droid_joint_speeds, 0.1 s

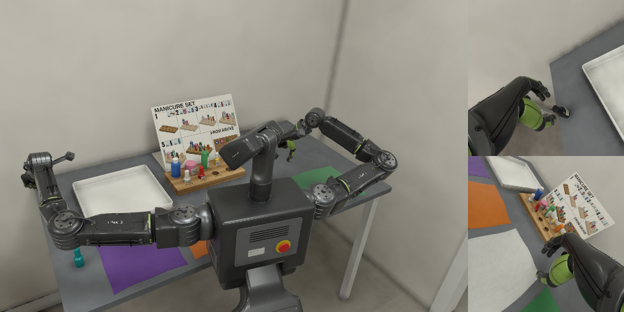R joints 108 76 -81 117 107 -75 -1, 399 -261 181, -2 0 -100, 71 71 -1, 38, tips 15 20 124, 24 73 125, 6 73 125, -10 41 65, -21 39 59. L joints 92 83 -78 70 77 -64 14, 486 650 116, 6 2 -100, -90 -43 -6, 39, tips 15 -20 125, 24 -74 125, 6 -74 125, -10 -40 66, -22 -39 59. Torso joints 276. Base. Camera -775 376 967, 81 -29 -51, -31 -95 5

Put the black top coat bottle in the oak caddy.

[0.00, 0.00, 0.00, 0.00, 0.00, 0.00, 0.00, 0.60, 0.000, 0.000, 0.000, 0.000, 0.000, 0.000, 0.000, 0.000, 0.000, 0.000, 0.000, 0.000, 0.000, 0.000, 0.000, -0.03, 0.01, -0.01, 0.01, 0.01, 0.04, 0.00, 0.59, 0.000, 0.000, 0.000, 0.000, 0.000, 0.000, 0.000, 0.000, 0.000, 0.000, 0.000, 0.000, 0.000, 0.000, 0.000, 0.000, 0.000, 0.000, 0.00]
